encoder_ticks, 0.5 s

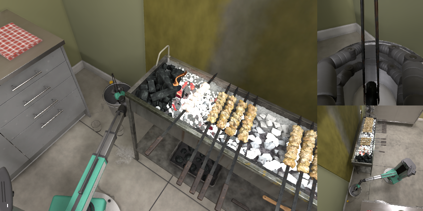R joints 12 169 169 68 -44 17, 1057 -50 307, 84 48 -26, 49 -87 -1, 22, tips 19 -19 145, 18 20 145, -18 22 145, -18 -20 144. Torso joints 42. Camera -212 -474 1785, 60 2 -80, 6 -100 2
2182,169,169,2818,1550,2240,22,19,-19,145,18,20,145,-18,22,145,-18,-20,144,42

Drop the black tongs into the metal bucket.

2182,169,169,2817,1550,2240,8,19,-8,141,18,0,137,-18,7,141,-18,-4,137,38
